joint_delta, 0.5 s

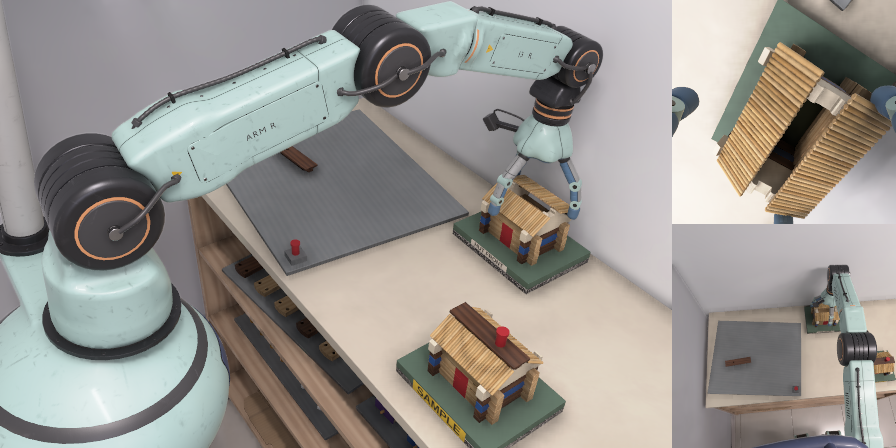R joints 5 65 39 0 77 -3, 662 -57 117, -10 0 -99, 99 -2 -10, 138, tips 0 -76 147, 67 38 146, -68 39 146. Torso joints 306. Base. Camera -150 -672 828, 44 65 -63, 83 -56 0

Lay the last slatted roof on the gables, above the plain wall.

R500499512500488500485t500499499i482497503m521496503
